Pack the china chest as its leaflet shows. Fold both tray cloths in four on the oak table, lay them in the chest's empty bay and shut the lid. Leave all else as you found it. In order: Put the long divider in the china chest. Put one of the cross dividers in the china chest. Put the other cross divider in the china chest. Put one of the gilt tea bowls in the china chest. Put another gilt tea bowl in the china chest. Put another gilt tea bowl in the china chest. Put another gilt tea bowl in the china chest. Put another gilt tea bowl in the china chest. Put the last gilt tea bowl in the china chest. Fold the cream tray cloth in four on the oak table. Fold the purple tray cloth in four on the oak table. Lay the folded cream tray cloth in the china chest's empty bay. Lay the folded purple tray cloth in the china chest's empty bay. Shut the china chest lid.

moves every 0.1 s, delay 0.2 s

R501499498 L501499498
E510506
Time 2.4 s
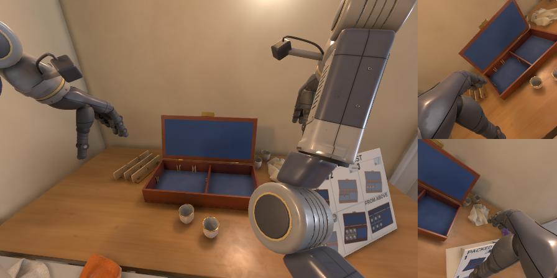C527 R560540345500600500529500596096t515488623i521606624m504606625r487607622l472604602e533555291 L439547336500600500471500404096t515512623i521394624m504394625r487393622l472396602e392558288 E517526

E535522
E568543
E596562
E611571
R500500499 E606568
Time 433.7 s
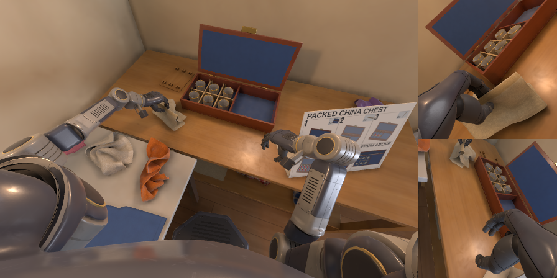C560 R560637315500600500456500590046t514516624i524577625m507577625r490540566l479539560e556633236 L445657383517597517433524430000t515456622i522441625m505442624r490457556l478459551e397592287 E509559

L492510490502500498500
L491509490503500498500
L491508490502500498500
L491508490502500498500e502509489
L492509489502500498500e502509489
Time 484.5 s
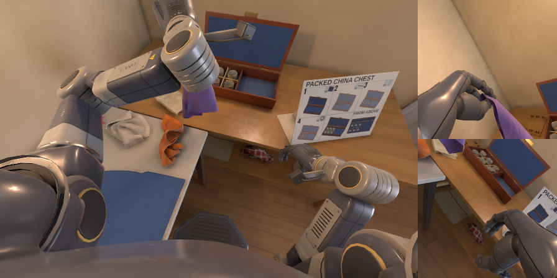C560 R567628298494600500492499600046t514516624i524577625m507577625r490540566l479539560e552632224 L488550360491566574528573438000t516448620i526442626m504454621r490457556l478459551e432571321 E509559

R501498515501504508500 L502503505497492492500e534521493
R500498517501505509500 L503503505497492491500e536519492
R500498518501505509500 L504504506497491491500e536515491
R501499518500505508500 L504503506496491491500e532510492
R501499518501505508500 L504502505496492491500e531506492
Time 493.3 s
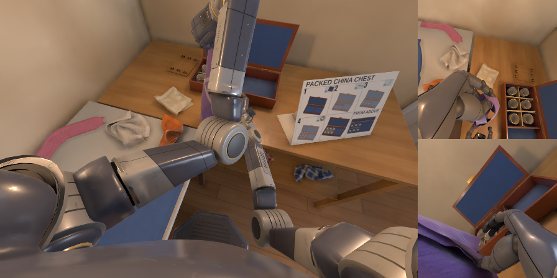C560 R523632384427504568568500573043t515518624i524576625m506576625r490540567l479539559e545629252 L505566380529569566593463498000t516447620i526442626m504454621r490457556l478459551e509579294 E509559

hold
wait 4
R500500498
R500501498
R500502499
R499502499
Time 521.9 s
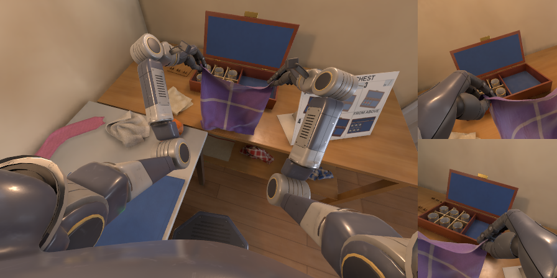C560 R561603370461586534528476593000t515543625i527548625m507550626r490543556l478542551e558620274 L495604388548587508471524407000t515445619i526444626m504454621r490457556l478459551e474610298 E509559

R503508510499501498500 L504507510
R503509510499500498500 L504508510499499501500
R503508511499501498500 L503509510499499502500
R503508510498501498500 L503508510
R502508509 L503507509500500501500
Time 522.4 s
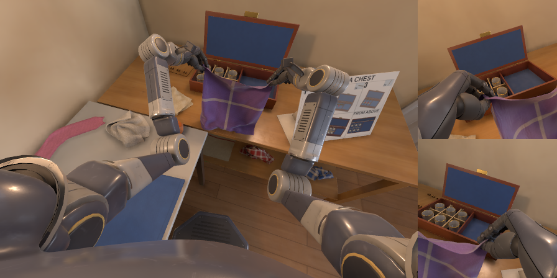C560 R563608376464588532528477593000t515543625i527548625m507550626r490543556l478542551e559619276 L497608394546588507472522407000t515445619i526444626m504454621r490457556l478459551e474608301 E509559

R502506507499500499500 L502506507
R502504505 L501504505500499501500
R501502503500500499500 L501502503
hold
hold
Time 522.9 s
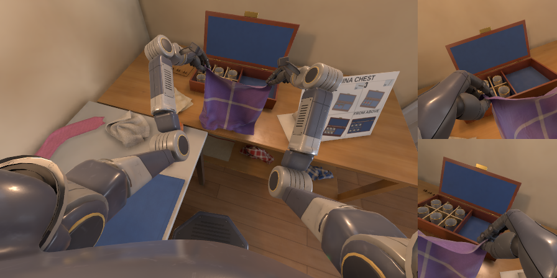C560 R564612380466589530528479594000t515543625i527548625m507550626r490543556l478542551e559617279 L498612399545589507472521406000t515445619i526444626m504454621r490457556l478459551e474606303 E509559

hold
hold
hold
hold
hold
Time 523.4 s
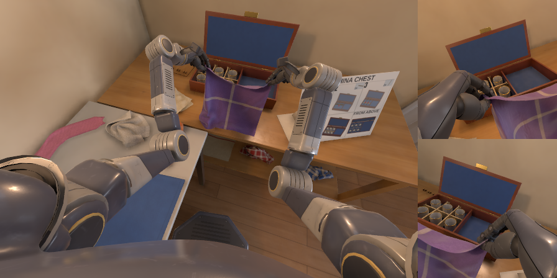C560 R564612381467589530528479594000t515543625i527548625m507550626r490543556l478542551e559617279 L499612399545589507472521406000t515445619i526444626m504454621r490457556l478459551e474606303 E509559

hold
hold
hold
hold
R500498499 L500499499500501500500
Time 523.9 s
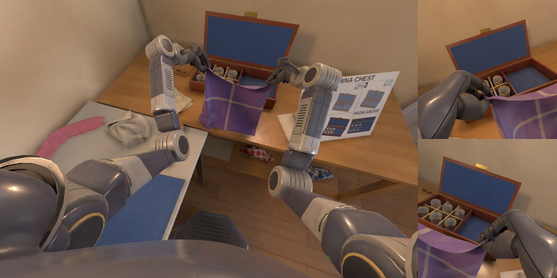C560 R564612381467589530528479594000t515543625i527548625m507550626r490543556l478542551e559617279 L499612399545589507472521406000t515445619i526444626m504454621r490457556l478459551e474606303 E509559

L500498499500501499500
R501496499501500500500 L499496500500500498500
R501495500501500501500 L499495500500500498500
R501494500502500501500 L499494500501501497500
R500493500502500501500 L499494500501501496500
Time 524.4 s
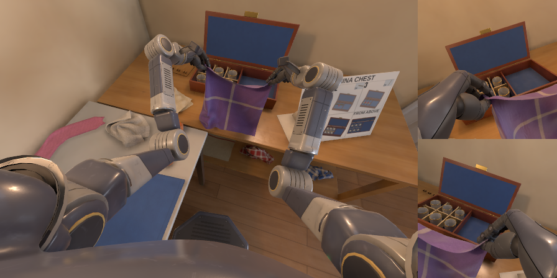C560 R565611381466589531528478593000t515543625i527548625m507550626r490543556l478542551e559617279 L499611400546588506472521407000t515445619i526444626m504454621r490457556l478459551e474605303 E509559

R500493500502500501500 L499493501500501496500
R501493500502499501500 L500493501500501497500
R501493500502499501500 L500493501501501497500
R500493500502500501500 L499493501501501496500
R500493500502500500500 L499493501501501496500
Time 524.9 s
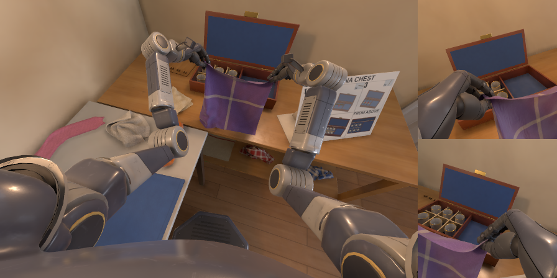C560 R565608382464587534528476593000t515543625i527548625m507550626r490543556l478542551e560616280 L499608401552585506471524407000t515445619i526444626m504454621r490457556l478459551e473604305 E509559

R500493500502499500500 L499493500500500496500
R501493499502499501500 L499494500500500497500
R501494499 L500495500501501497500
R501496499501500501500 L500496500
R500498499 L500497499500500499500
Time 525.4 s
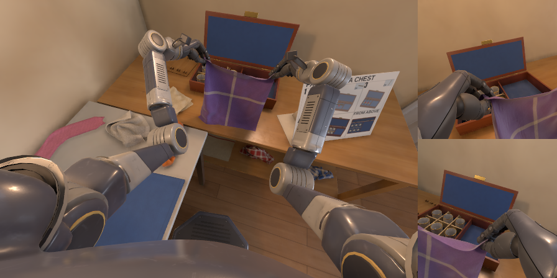C560 R565604382463585536528473592000t515543625i527548625m507550626r490543556l478542551e560616280 L499605402558582506472527408000t515445619i526444626m504454621r490457556l478459551e473603306 E509559

R500499499
hold
hold
hold
hold
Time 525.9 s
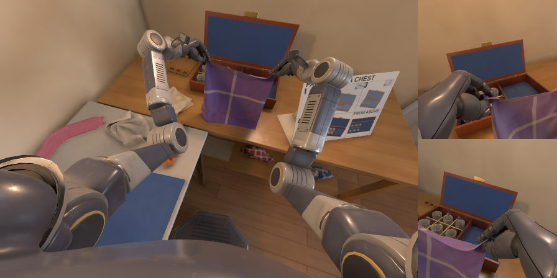C560 R566604382462585537528473592000t515543625i527548625m507550626r490543556l478542551e560616281 L499604402559581506472528408000t515445619i526444626m504454621r490457556l478459551e473602306 E509559

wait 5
R500500500501500499500 L500500500
R500501501 L500501502501500500500
R501502503502500500500 L501502504502500500500
R502503505502500500500 L502503506502500499500
R503504506502500499500 L503504507503500499500
R502504507503500499500 L503504508503500500500
R502505507503500499500 L502505509503500500500
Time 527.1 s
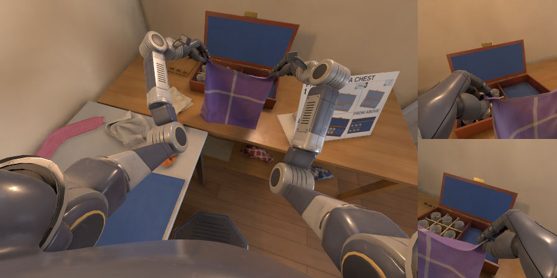C560 R566605384463584539528470591000t515543625i527548625m507550626r490543556l478542551e560616280 L499605404559580508472529409000t515445619i526444626m504454621r490457556l478459551e473602307 E509559

R502505507503500499500 L502505509504500499500
R503505507504501499500 L503505509504499499500
R503506507504501499500 L503505509504499500500
R502507508504500498500 L503507509504499500500
R502508508504500497500 L503508509504499500500
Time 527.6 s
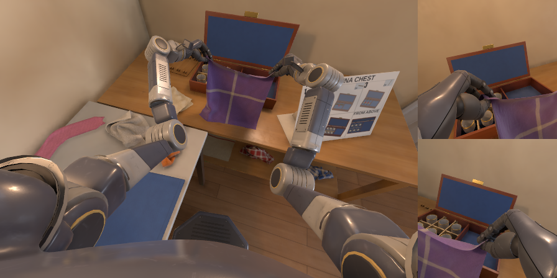C560 R568608389464583544527465589000t515543625i527548625m507550626r490543556l478542551e560616280 L501608410560579513473535411000t515445619i526444626m504454621r490457556l478459551e472601308 E509559

R502510508504501497500t504530486 L503509508505499500500
R503511509504502497500 L503511508506499500500
R502512509505501496500 L503512508506499501500
R502512508505501496500 L503512508506499501500
R502512508505502496500 L503512508507498501500
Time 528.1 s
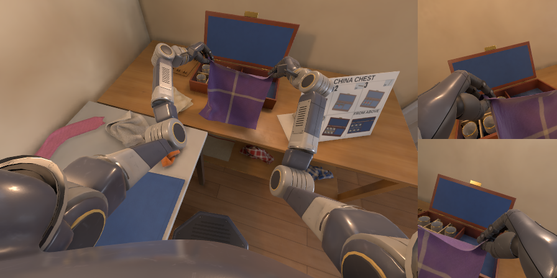C560 R569613395469581550527457586000t515543625i527548625m507550626r490543556l478542551e560617279 L503614416559578521474543414000t515445619i526444626m504454621r490457556l478459551e472600308 E509559

R502512507505502495500 L503512507507498501500
R501513506504502495500 L503513505506498501500
R501514506504502496500 L502514505506498501500
R501515506505502495500 L503514505506498502500
R501515505505502495500 L502514505506498502500
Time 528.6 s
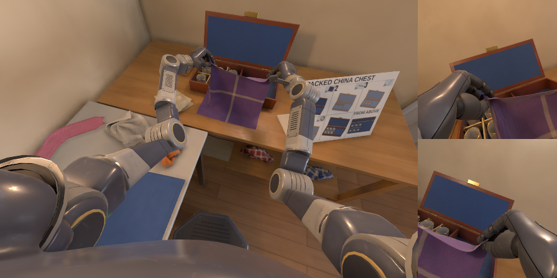C560 R571620400478579558525448581000t515543625i527548625m507550626r490543556l478542551e560618277 L505621421557576532476553418000t515445619i526444626m504454621r490457556l478459551e472601308 E509559

R501512504504502496500 L502512503506498501500
R501510504503502497500 L501510502505498501500
R500507502502501497500 L501507501503499501500
R500504501502501498500 L500503501502499501500
L500501499
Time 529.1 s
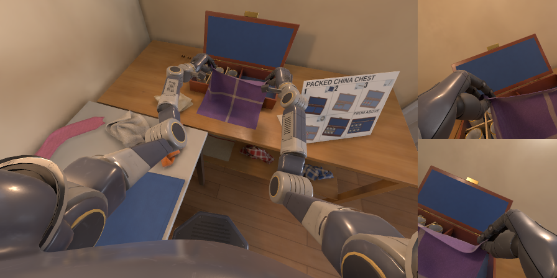C560 R572628404486575564523440576000t515543625i527548625m507550626r490543556l478542551e560619275 L506629425553573542477560424000t515445619i526444626m504454621r490457556l478459551e472601308 E509559

hold
hold
L500498498
hold
hold
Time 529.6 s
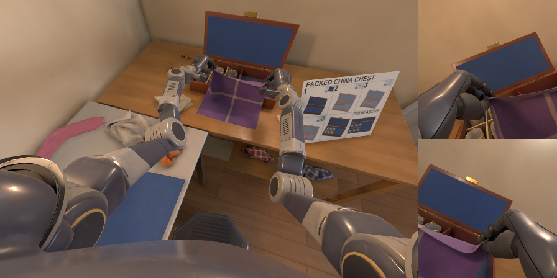C560 R572629404488575565523438575000t515543625i527548625m507550626r490543556l478542551e560620275 L506630425552573543477561424000t515445619i526444626m504454621r490457556l478459551e472600308 E509559

hold
L500497498
hold
hold
L499499498
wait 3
R499501497499500500500 L499500497
R499503496 L499502495499500500500
R498505494498499501500 L498505493498500500500
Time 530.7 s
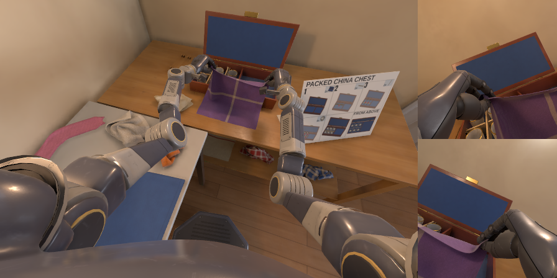C560 R572629404488575565523438575000t515543625i527548625m507550626r490543556l478542551e560620275 L506630425552573543477561424000t515445619i526444626m504454621r490457556l478459551e472600308 E509559

R497507492497499502500 L498508491497500501500
R497510491497499502500 L497509490496500501500
R497511490497499502500 L496511489496500501500
R497512489496499503500 L496512488496500501500
R496512488496499503500 L496511487496500502500
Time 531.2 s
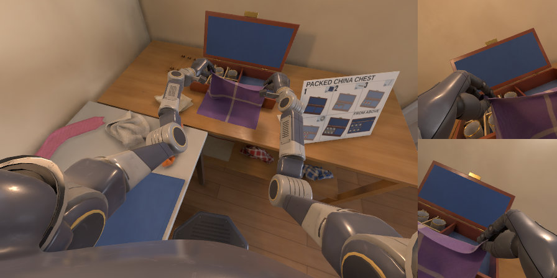C560 R571634401485577562523442578000t515543625i527548625m507550626r490543556l478542551e559621273 L505634422552576540476558422000t515445619i526444626m504454621r490457556l478459551e472603305 E509559

R496510487496500502500 L496510486496500502500
R496509486496500502500 L496509486496500501500
R496509486496499502500 L496508486496500501500
R496509486496499503500 L496509486496500501500
R496509486497499503500 L496509486496500501500
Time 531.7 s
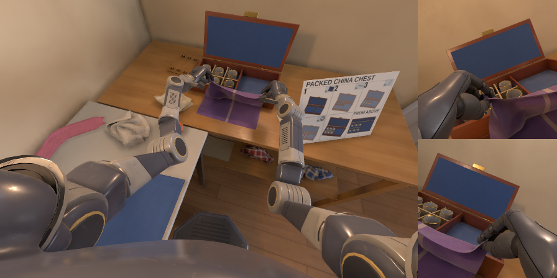C560 R569640395481581556525449582000t515543625i527548625m507550626r490543556l478542551e558624269 L503640415549580534475551417000t515445618i526444626m504454621r490457556l478459551e472609300 E509559

R496510486497499502500 L496509486496500502500e503505493
R496510487497499502500 L496510486497500502500
R496510487497499502500 L496510487497500502500
R496510487497500502500 L496511487497500502500
R496511487498500502500 L497511487498499502500
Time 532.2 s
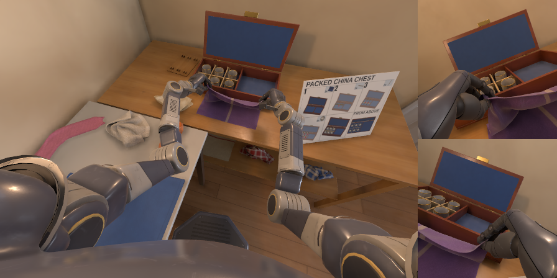C560 R567646387476583550526456586000t515543625i527548625m507550626r490543556l478542551e558626263 L500646408547584528474544414000t515445618i526444626m504454621r490457556l478459551e473614295 E509559

R497512488498499502500m497485491 L497512487499499503500
R497512488498499502500 L497511488499500503500
R497511490 L497511489498500502500
R497512491499500501500 L497511490
R497511492 L498511492500499501500
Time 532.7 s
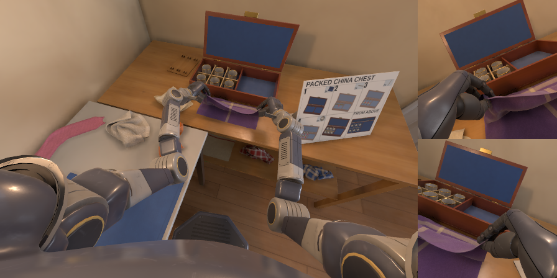C560 R565653381472584546527461588000t515543625i527548625m508550626r490543556l478542551e557628258 L498653401543587526473539412000t515445618i526444626m504454621r490457556l478459551e473618289 E509559

R498511492 L498511493500499502500
R498511493 L498511493
R498511493 L498510493500500501500
R498510494 L498510493500499501500
R499508495 L499508495501499501500
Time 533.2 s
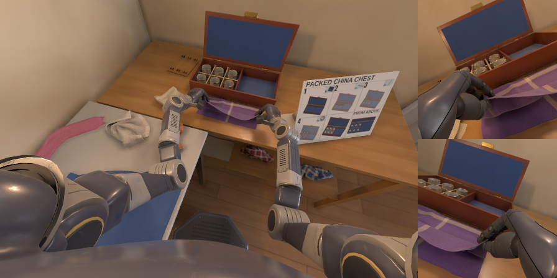C560 R564660377471585545527462588000t515543625i527548625m508550626r490543556l478542551e557630254 L497660397540588525473537411000t515445618i526444626m504454621r490457556l478459551e472621285 E509559

R499505496 L499505496
R499503497 L500503497
hold
R500500499 L500500499
hold
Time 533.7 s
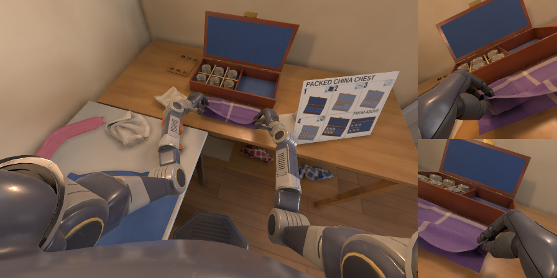C560 R563664375471585545527462588000t515543625i527548625m508550626r490543556l478542551e557630252 L497664395539588526473538411000t515445618i526444626m504454621r490457556l478459551e471622283 E509559

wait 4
L499500500
hold
hold
hold
R500497500 L500497500
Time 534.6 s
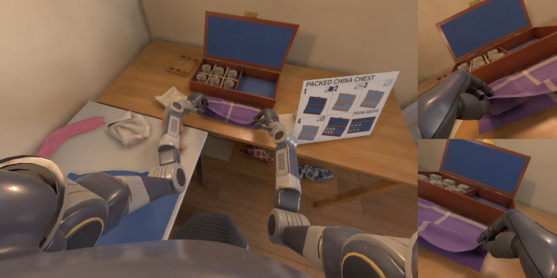C560 R563664375471585545527462588000t515543625i527548625m508550626r490543556l478542551e557630252 L496664395539588526473538411000t515445618i526444626m504454621r490457556l478459551e471622283 E509559

R500495501 L501494501
R500491503501500499500 L501490503501500500500
R501487504 L502487504502500500500
R502484505502500498500 L502484505503500500500
R502482506502501498500 L502482506503500500500
R502481507502501498500 L502481507503500500500
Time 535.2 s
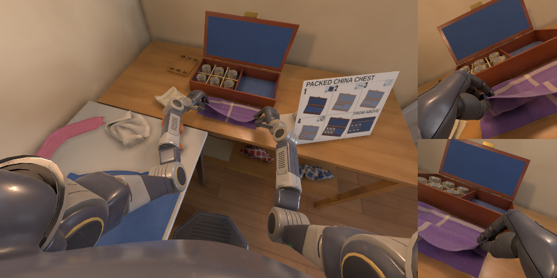C560 R563661376472584546527461588000t515543625i527548625m508550626r490543556l478542551e557630253 L497661397539588527473539412000t515445618i526444626m504454621r490457556l478459551e472621284 E509559

R502482507502501498500 L503482507503499500500
R502483508503501498500e496497509 L503483508503499500500
R502483509504501497500 L503484510504499500500
R502485511504501496500 L503485512505499501500
R503487512504501496500 L504487512506499501500
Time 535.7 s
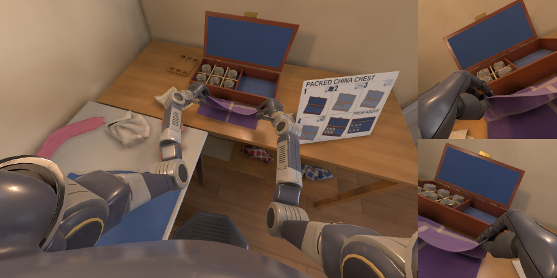C560 R565651381476583550527456586000t515543625i527548625m508550626r490543556l478542551e556629256 L499651402539586532474544414000t515445618i526444626m504454621r490457556l478459551e473620286 E509559

R504488513504502496500 L505487512506498501500
R504488513505502496500 L505488513506498501500
R503488513505502495500 L505488513507498501500
R504489513505502495500 L504489513507498501500
R503490512505502496500 L504491512506498501500
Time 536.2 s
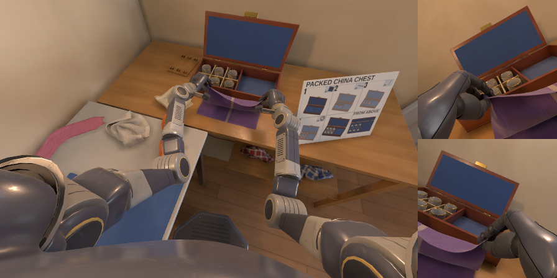C560 R567644388484581557525448581000t515543625i527548625m508550626r490543556l478542551e556627262 L501644410536583542475552418000t515445618i526444626m504454621r490457556l478459551e474617290 E509559

R503493512504502496500 L504492512506498501500
R503495512504502496500 L505495512506498501500
R503498511504501496500 L504497512506498501500
R503499511504501497500 L504498511506498501500
R503499511504502497500 L504499510505498501500
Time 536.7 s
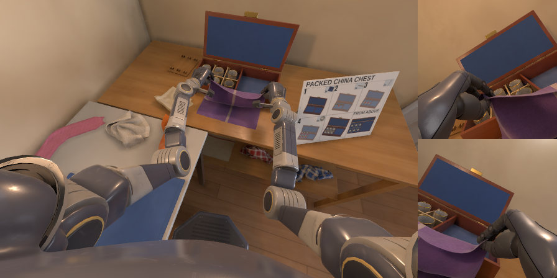C560 R569639396493577564523439576000t515543625i527548625m508550626r490543556l478542551e555625267 L504640418533578553477561424000t515445618i526444626m504454621r490457556l478459551e475613294 E509559

R502499509504502497500 L503499508504498501500
R502500507503501497500 L502499506504498501500
R502499505502501498500 L502499504503499501500
R501499503502501499500 L501498502502499501500
hold
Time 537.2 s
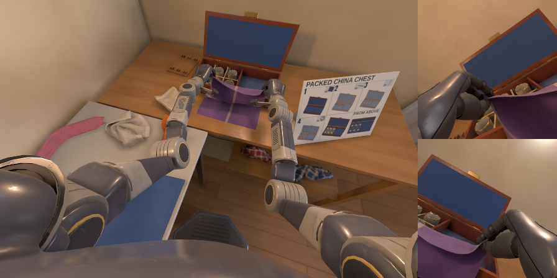C560 R571640402499572569521433571000t515543625i527548625m508550626r490543556l478542551e556622271 L505640424529574561479567429000t515445618i526444626m504454621r490457556l478459551e474610299 E509559

L500499498
hold
hold
hold
hold
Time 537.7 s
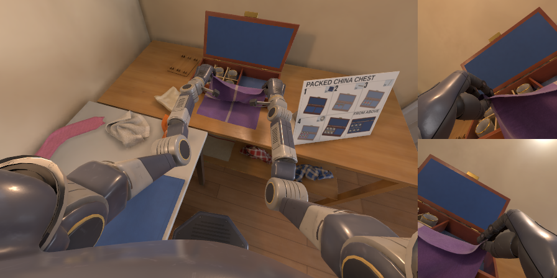C560 R572639403500571570521431570000t515543625i527548625m508550626r490543556l478542551e557622272 L506640425528573563479568430000t515445618i526444626m504454621r490457556l478459551e475608300 E509559

L499497498
L499497497
hold
hold
hold
R500497499 L499496498
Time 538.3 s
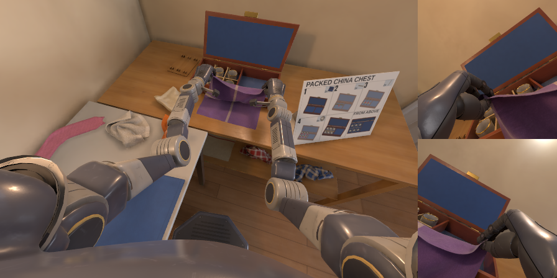C560 R572639403500571570521432570000t515543625i527548625m508550626r490543556l478542551e557622272 L506640425528573563479568430000t515445618i526444626m504454621r490457556l478459551e475609300 E509559

R500495499 L499494498
R499491499 L499492498
R499489499 L499489498
R499487499 L499487498
R500487499 L500486498
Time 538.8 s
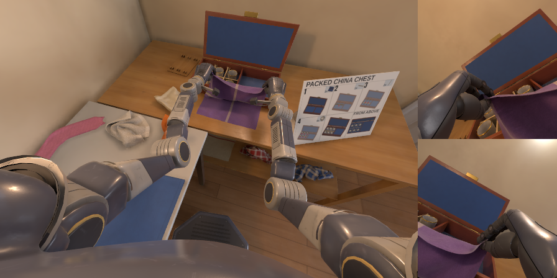C560 R571637403500571570521431570000t515543625i527548625m508550626r490543556l478542551e556622272 L506637425528573562479568430000t515445618i526444626m504454621r490457556l478459551e474609299 E509559

R500487499 L500486498
R500488498 L500486498
R500488498 L500487498
R500489499 L500488498
R499491499 L500490498
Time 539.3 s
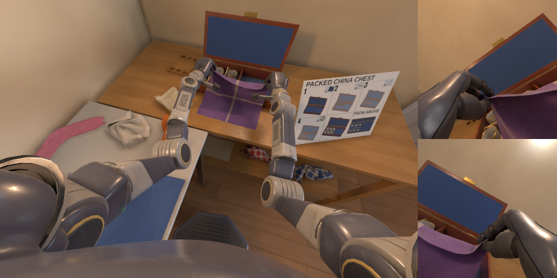C560 R572631403500571570521432570000t515543625i527548625m508550626r490543556l478542551e554621273 L506631425528573562479568430000t515445618i526444626m504454621r490457556l478459551e475610298 E509559

R499494499 L500493499
L499496499
hold
hold
hold
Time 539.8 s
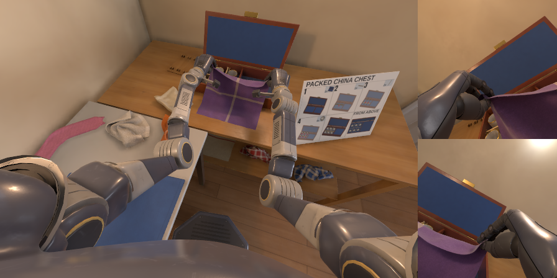C560 R572628403500571570521432570000t515543625i527548625m508550626r490543556l478542551e553621273 L506628425528573562479568430000t515445618i526444626m504454621r490457556l478459551e477609298 E509559

hold
R500500499 L500500498
R500502499 L500502498
R500505499499500500500 L499505498499500500500
R499509498 L499508498
R499510498499500501500 L499510498499500500500
R500511498498500501500 L499511498498500501500
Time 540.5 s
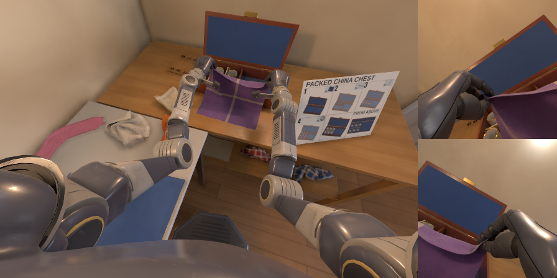C560 R572630403500572569521432570000t515543625i527548625m508550626r490543556l478542551e553621273 L506630425528573562479568429000t515445618i526444626m504454621r490457556l478459551e476609298 E509559

R500511499 L500511498
R499512499498500500500 L500511498498500500500
R499512497498500501500 L499511497498500500500
R498511496498499501500 L499510496498501500500
R499511495497499502500 L498510494496501500500
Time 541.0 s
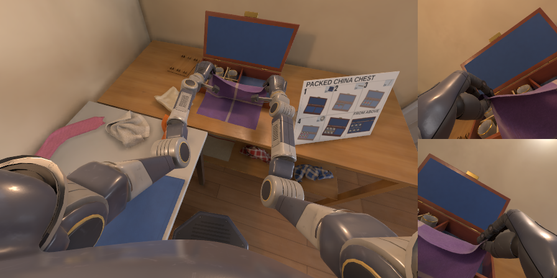C560 R572637403499574567522435573000t515543625i527548625m508550626r490543556l478542551e554621273 L505637424528576559478565427000t515445618i526444626m504454621r490457556l478459551e474609299 E509559

R499510494497499503500 L498509493496501499500
R498509493497498503500 L498509493496502498500
R498508492497498503500 L497509492495503498500
R498509492497498503500 L497508492495503499500
R497509492496498503500 L496509492495502499500
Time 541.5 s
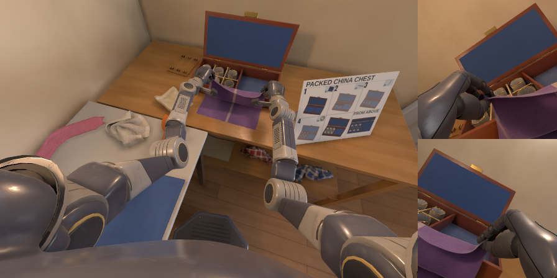C560 R571643400494578563523440577000t515543625i527548625m508550626r490543556l478542551e556622271 L505643422531579553477560423000t515445618i526444626m504454621r490457556l478459551e473610299 E509559

R498509492496499504500 L496509491494502498500
R498509492497499504500 L497508491495502498500
R498509491497499503500 L497508491496501499500
R498508491497499503500 L497508490496501499500
R497507491497498503500 L497507490496502499500
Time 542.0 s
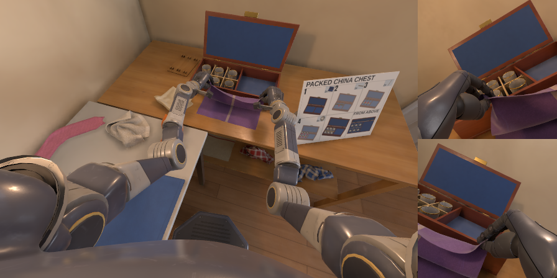C560 R569649396487581557525447581000t515543625i527548625m508550626r490543556l478542551e558624269 L503649417535583544475553419000t515445618i526444626m504454621r490457556l478459551e472611298 E509559

R497507490497498503500 L497507490496501499500
R498508490498499503500 L497508490496501499500
R497508491498499503500 L497508490496501499500
R498507492498499502500 L497506491497501499500
R498506492498499502500 L497505493497501500500
